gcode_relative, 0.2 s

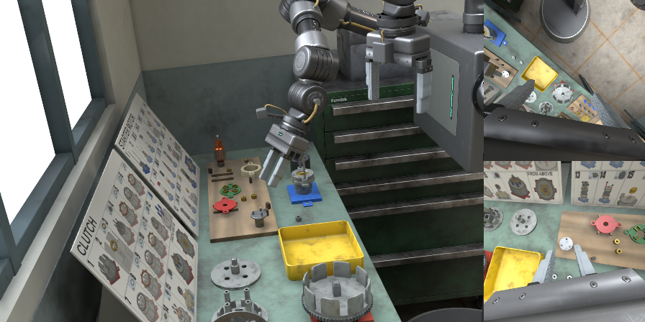R 552 48 928, 52 19 -83, 34 -94 -1, 38. L 319 271 1160, 0 0 -100, -47 88 0, 110. Base. Camera 637 1266 1490, -2 -92 -39, -99 6 -10

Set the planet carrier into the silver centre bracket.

T1 G91 G1 X14.1 Y7.2 Z-16.7 A-0.2 B1.8 C-10.4 S37.9
